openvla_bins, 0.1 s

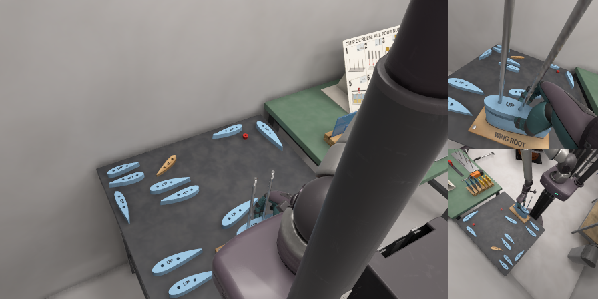R 112 204 1061, -36 76 55, -42 -65 63, 29, tips 15 25 124, 24 70 126, 6 69 125, -10 43 56, -22 42 50. Base. Camera 1041, 4 -71 -71

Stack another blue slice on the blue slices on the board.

128 129 129 128 128 128 39 128 128 128 128 128 128 128 128 128 128 128 128 128 128 128 128 128 128
